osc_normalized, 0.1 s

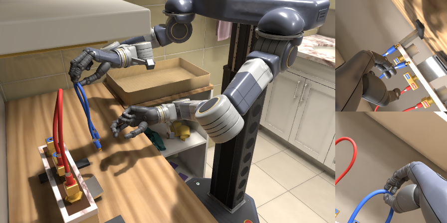R 563 -93 1139, 82 2 -58, 58 1 82, 4, tips 17 38 123, 24 58 125, 6 57 124, -10 43 56, -22 42 51. L 485 -23 961, 92 39 0, -39 92 0, 29, tips 15 -25 124, 24 -69 125, 7 -69 125, -10 -40 66, -21 -39 59. Base. Camera 804 583 1432, -55 -66 -50, -77 64 0

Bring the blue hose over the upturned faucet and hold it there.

[0.014, 0.091, 0.014, 0.010, 0.003, 0.060, 1.00, 0.000, 0.000, 0.000, 0.000, 0.000, 0.000, 0.000, 0.000, 0.000, 0.000, 0.000, 0.000, 0.000, 0.000, 0.000, -0.019, -0.045, 0.000, 0.009, 0.010, -0.028, 0.40, 0.000, 0.000, 0.000, 0.000, 0.000, 0.000, 0.000, 0.000, 0.000, 0.000, 0.000, 0.000, 0.000, 0.000, 0.000, 0.000, 0.000, 0.000]
